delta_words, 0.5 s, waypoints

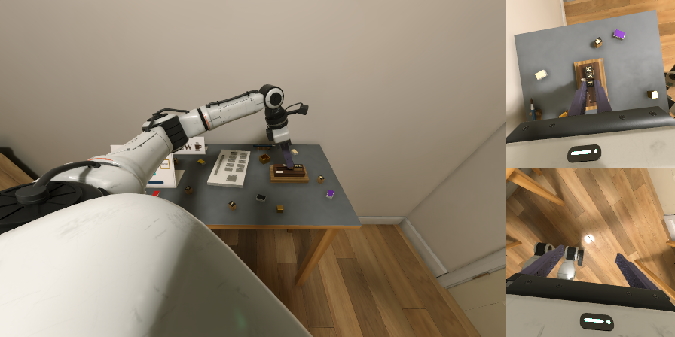R 396 315 -70, 0 100 0, 71 0 -71, 128. L 139 409 506, 34 94 0, -1 0 -100, 19. Head 45 41. Camera 1262, 0 66 75, 100 0 0

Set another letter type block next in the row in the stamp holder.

L right 3 down 10 close 19
